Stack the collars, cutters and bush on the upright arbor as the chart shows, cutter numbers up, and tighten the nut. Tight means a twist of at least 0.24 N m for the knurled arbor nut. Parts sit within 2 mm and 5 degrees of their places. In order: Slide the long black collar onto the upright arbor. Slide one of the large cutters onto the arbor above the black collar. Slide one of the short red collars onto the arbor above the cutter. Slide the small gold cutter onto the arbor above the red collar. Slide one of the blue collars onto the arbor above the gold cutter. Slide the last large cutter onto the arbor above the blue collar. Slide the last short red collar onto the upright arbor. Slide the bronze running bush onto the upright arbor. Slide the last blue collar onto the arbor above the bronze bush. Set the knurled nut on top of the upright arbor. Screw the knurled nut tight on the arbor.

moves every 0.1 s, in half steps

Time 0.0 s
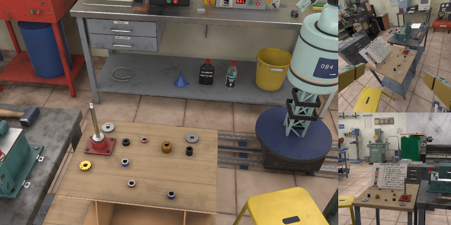C543 R596618515431561460470527591176e708484614

hold
B500497501
B500490504
B500481509
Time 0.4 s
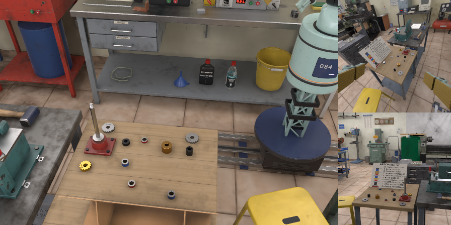C543 R595618514432560459470527591176e707484614

B500470514
B499461518
B498453521
B498447524
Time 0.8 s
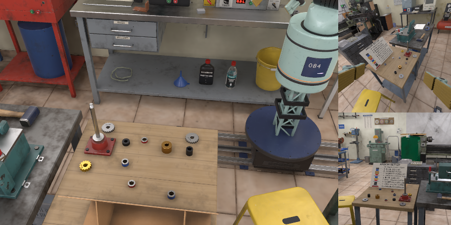C543 R584618511434560456465527590176e692484616

B497441527
B495437528
B493435529
B492435530
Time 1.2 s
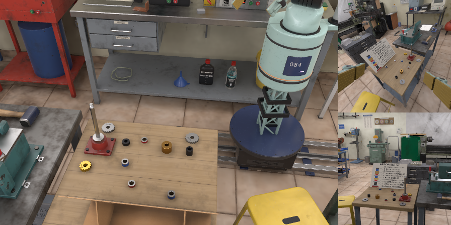C543 R569618506437561451458527587176e666484619

B491435530
B489438529
B488442527
B489447524
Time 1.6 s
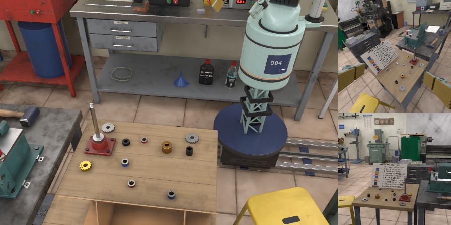C543 R552618502442561446451527583176e640484623

B490454521
B490462518
B492471514
B494480510
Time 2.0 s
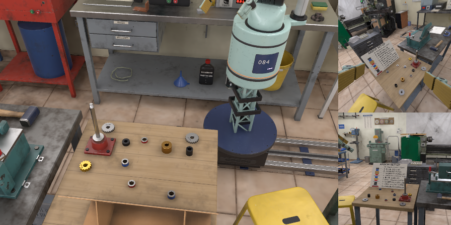C543 R542618500445561442446527580176e623484625

B497489505
hold
hold
hold
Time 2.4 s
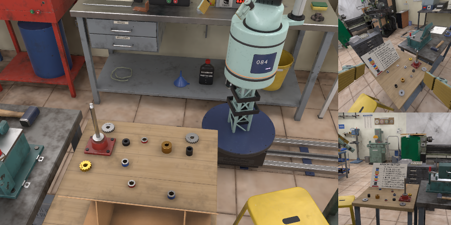C543 R541618499446561442445527579176e620484626

hold
hold
R498512496500500500460
R494530490502500499460
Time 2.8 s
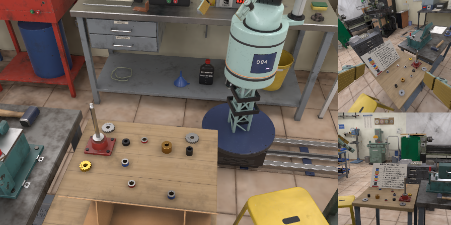C543 R541620499446561442445527579176e620484625

R488560477508498499460
R483584470513498499500
R480598463515498500460
R482602462517498499460
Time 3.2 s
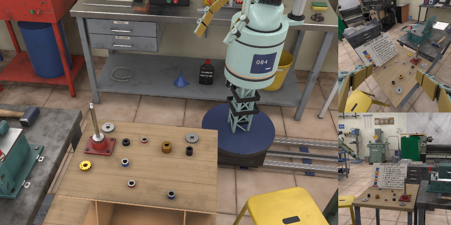C543 R537635493447566446445521581137e611486604

R483602464516496498460
R482602462514494498460
R480602463513494501460
R481600465512494502460
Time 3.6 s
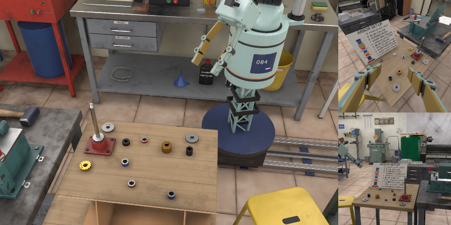C543 R533660484449572453442511580081e599493577

R483600464511494500460
R481600465511494500500
R483600464509492501500
R482602462507492501500
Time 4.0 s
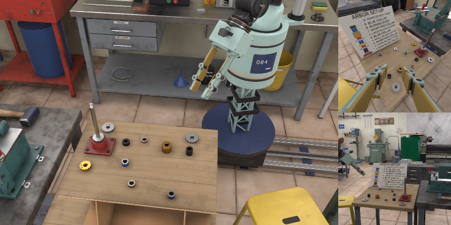C543 R529682476451576457438504578048e588505552

R480602463506492500500
R480600463506494500500
R480600463504494498500
R482598462502494499500
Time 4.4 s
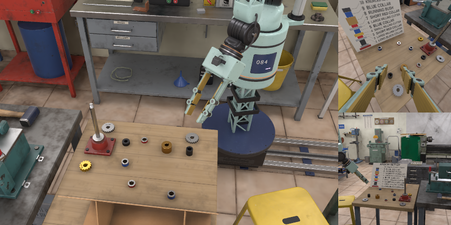C543 R525704468453578458434501576048e577521531

R480598463502494499500
R481596465502494499500
R483584470502496499500
R487566475
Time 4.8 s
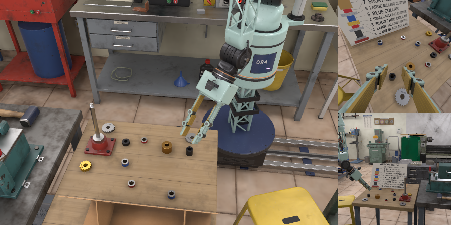C543 R521724461454579459432499574048e569539515

R493540483
R494520492
hold
R499500498
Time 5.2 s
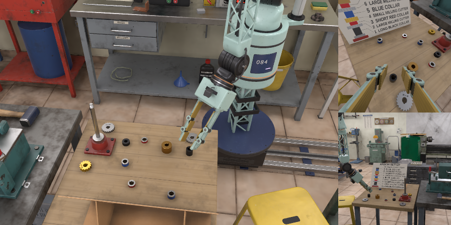C543 R520728459454579458432500574048e566545511

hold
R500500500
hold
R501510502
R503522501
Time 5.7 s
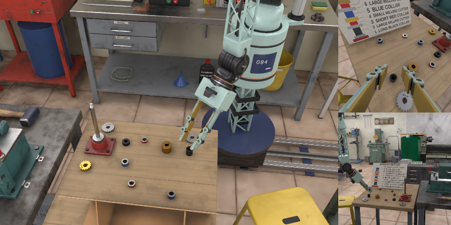C543 R520728459455579458432500573048e566545510

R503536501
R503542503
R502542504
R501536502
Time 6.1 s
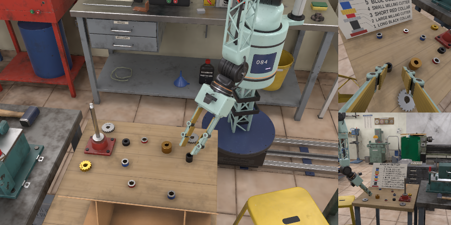C543 R521737460455579458432500574048e564553505

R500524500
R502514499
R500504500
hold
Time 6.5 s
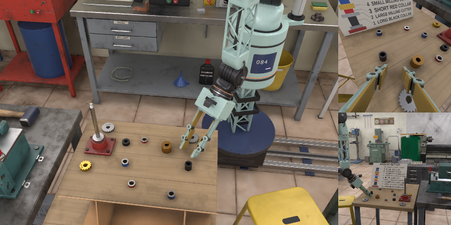C543 R521740460454579458432500573048e563556503

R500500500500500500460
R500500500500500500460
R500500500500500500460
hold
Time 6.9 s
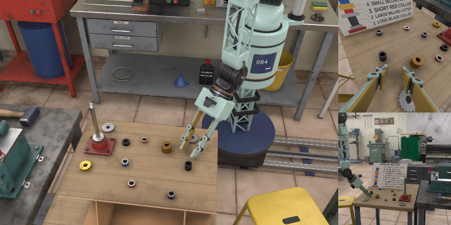C543 R521740460454579458432500573044e563556503

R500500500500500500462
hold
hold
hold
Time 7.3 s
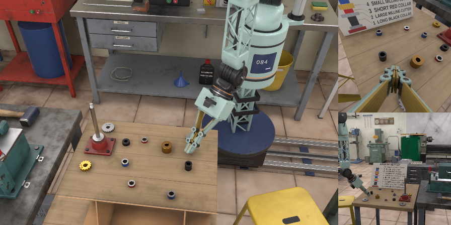C543 R521740460455579458432500573000e563556503

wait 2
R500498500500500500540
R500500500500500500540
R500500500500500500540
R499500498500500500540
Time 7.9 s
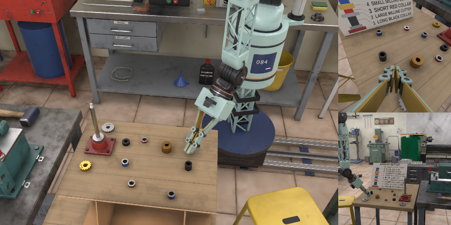C543 R521740460455579458432500573002e563556503

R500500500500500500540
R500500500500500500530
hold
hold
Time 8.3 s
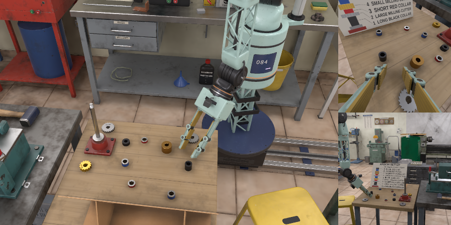C543 R521740460454579458432500573052e563556503

R500496500
R500490500
R500476500
R500460500
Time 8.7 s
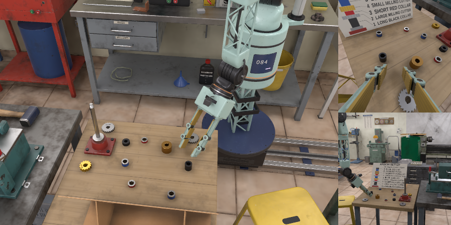C543 R521738460454578458432500573052e564554504

R501450502
R500450500
R500462500
R500478500
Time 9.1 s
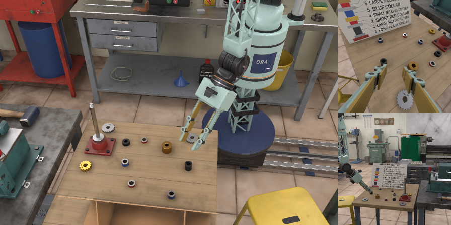C543 R521729460455578458432500573052e566544511

R500490500
hold
hold
hold
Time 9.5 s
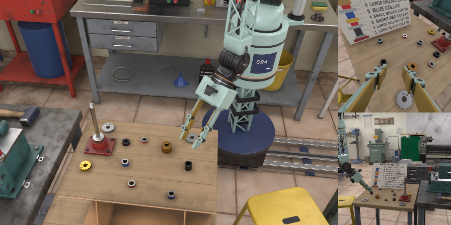C543 R521726460455579458432500573052e567543511

R500500489500498500496
R498500475500496500500
R495500452498494501500
R492500434496490502500
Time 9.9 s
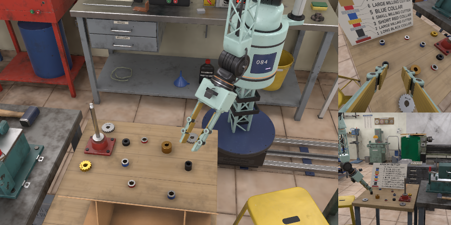C543 R520727454455578457430500572048e567544510

R493500431497488503500
R493500442497490503500
R495498463
R497498482
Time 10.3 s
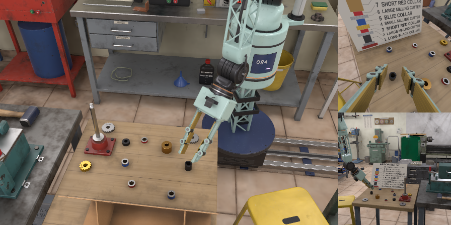C543 R519727442457577453426499567048e568547508

hold
hold
hold
hold
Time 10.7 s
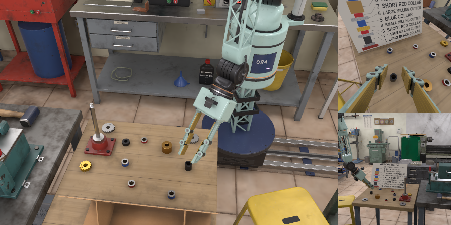C543 R519726441457577453426500567048e567547508

R500512500
R500526500
R499540498
R500548500
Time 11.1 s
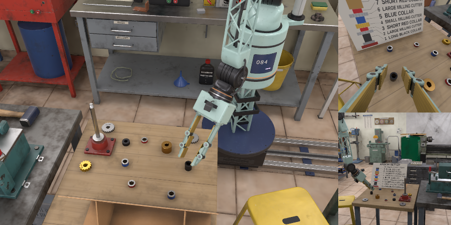C543 R519731441457577453426500567048e566551505

R501548502
R500540500
R500524500
R500514500
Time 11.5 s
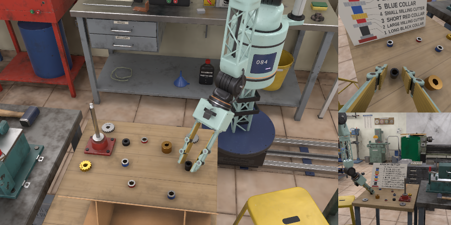C543 R519739441457577453426500567048e564559500

hold
hold
hold
R500500500500500500460
R500500500500500500460
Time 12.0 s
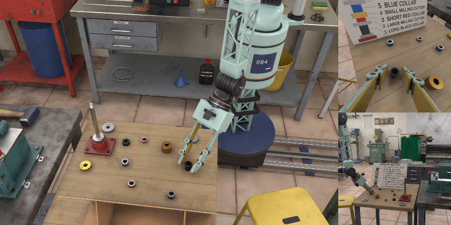C543 R519740441457577453426500567048e564559500

R500500500500500500460
R500500500500500500460
R500500500500500500465
hold
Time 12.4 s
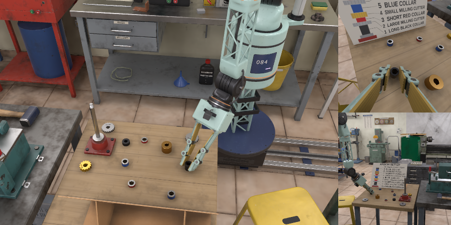C543 R519740441457577453426500567027e564559500

hold
hold
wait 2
R498486501
R494470502
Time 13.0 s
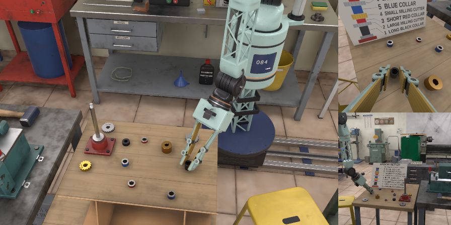C543 R519738441457576452426500567027e564558501

R479448507499506503500
R458432513499512509500
R435430521501520513500
R419436525502526516500
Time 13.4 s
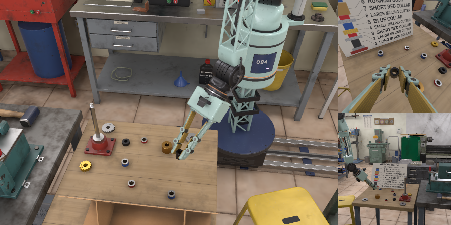C543 R510726444450574455431497572027e565549507

R413442525503530518500
R413438525504534520500
R417438526505538517500
R419440525506540515500
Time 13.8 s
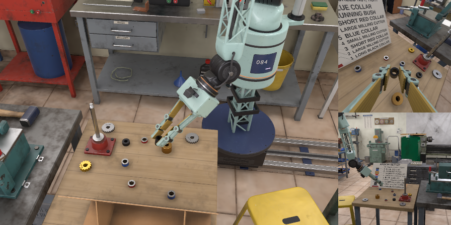C543 R490712450433569472452489587027e565544512

R421440524505540513500
R423442523503540507500
R423444523502540504500
R426442524500540500500
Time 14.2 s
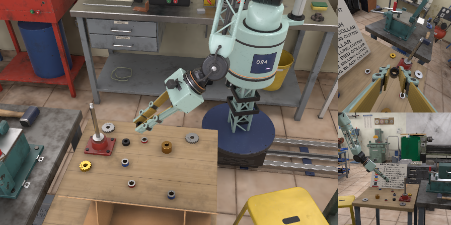C543 R473700455426567493479486597027e564542514

R427444522497538497500
R425444522493536494500
R420442522490534491500
R421440524489532489500
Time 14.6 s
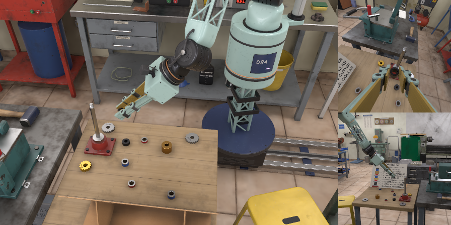C543 R459689460430571508502491600027e557540520

R427442522488528492500
R432450519487522495500
R446460516490514498500
R462472512494508500500
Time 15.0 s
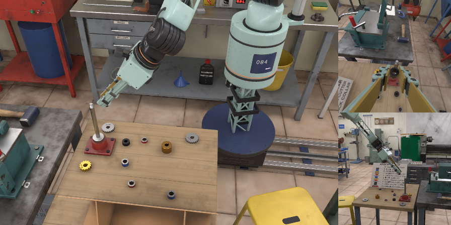C543 R445678464438577513519498598027e550538527

R477484507
R490492502
hold
R500498500
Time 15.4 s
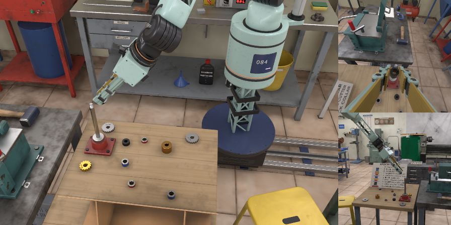C543 R442676465437576513520500598027e549537528

R500500500500500500500
R500500500
R498500501
R491500504
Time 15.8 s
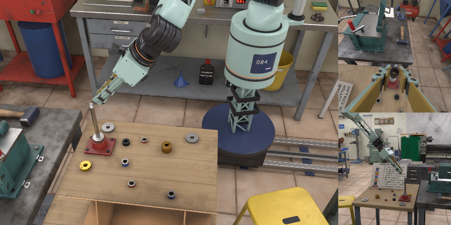C543 R441676465437576513520500598027e549537528

R479502507
R462508512
R449514517
R456520514
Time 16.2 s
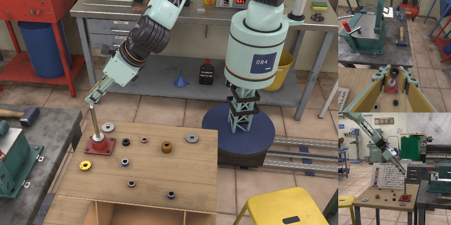C543 R434678467437577514521499598027e544540529

R473524509498500501500
R489526505
R496530502
R502528499
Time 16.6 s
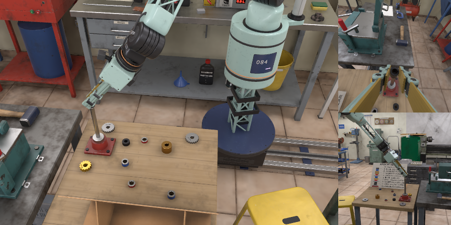C543 R430684468437577513521500598027e541543528

R502526499
R500528500
R500534500
R500544500
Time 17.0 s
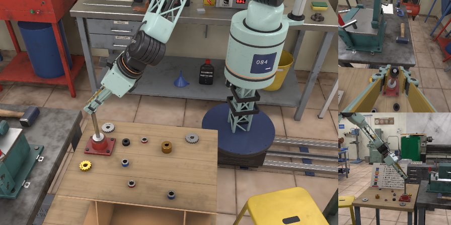C543 R430691468437577513521500598027e539547526

R502554499
R502564499
R500572500
R500576500
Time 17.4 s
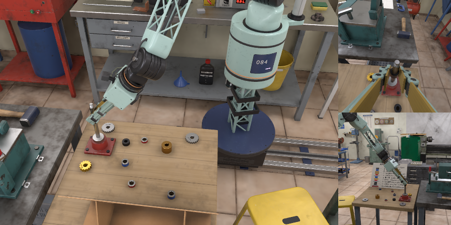C543 R430705468437576514521500598027e536554521

R502572499
R502574499
R502572499
R500558500
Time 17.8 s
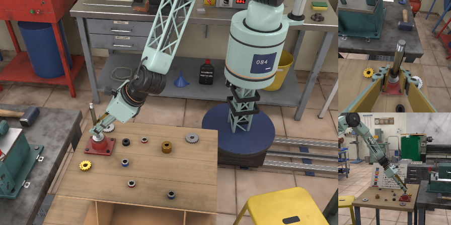C543 R431721468437576513521500598027e532564516

R500540500
R500520500
R500510500499500498517
hold
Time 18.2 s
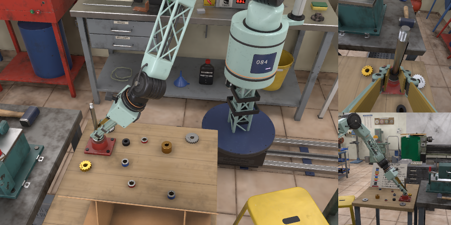C543 R430725468437577513521500598027e530568515

hold
hold
hold
hold
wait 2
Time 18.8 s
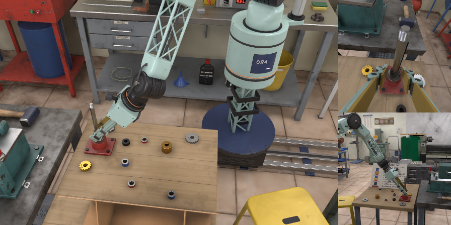C543 R430725468437577513521500598044e530568515

R513494499
R530490499502498499500
R562488503505492502500
R587496512510486504500
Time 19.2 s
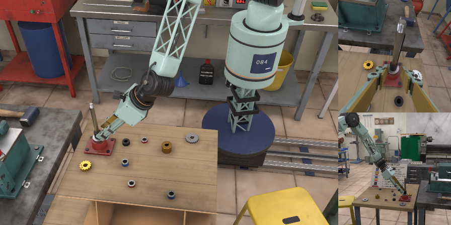C543 R440723469436576512516498599044e534564514

R605498513511478506500
R608502516513474505534
R610504515511470506500
R611502512509468505500
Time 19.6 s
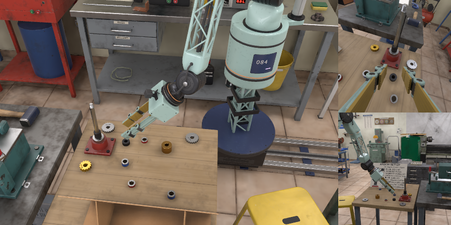C543 R460723471431572505498492600050e547557511

R611502512505468502500
R609502513504468498500
R609506513500468496500
R610508515499468492500
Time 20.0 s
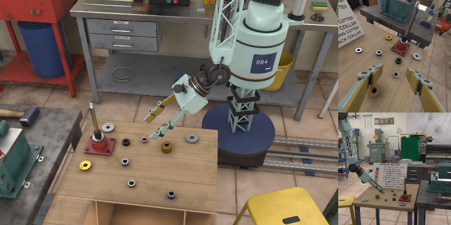C543 R487724474431571485471491595078e557550511

R610510515496470486500
R610512515496472484500
R608510516497474482500
R606510515497476482500
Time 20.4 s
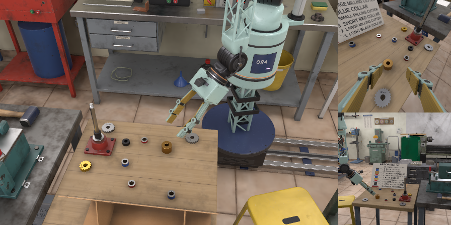C543 R511726478442576470451497587078e564545512

R592508512498484486500
R573506509501490491500
R547504504
R523502503500498496500
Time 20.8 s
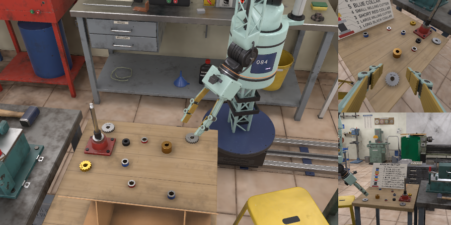C543 R524727480447578467446499584078e570543510

hold
hold
hold
hold
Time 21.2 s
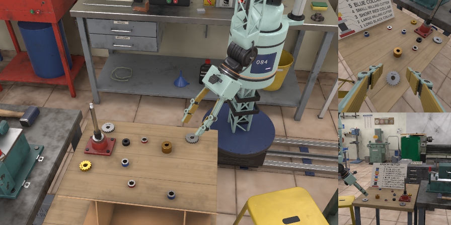C543 R525727480448579466446500584078e570542511

R500510500
R500524500
R499540498
R500548500
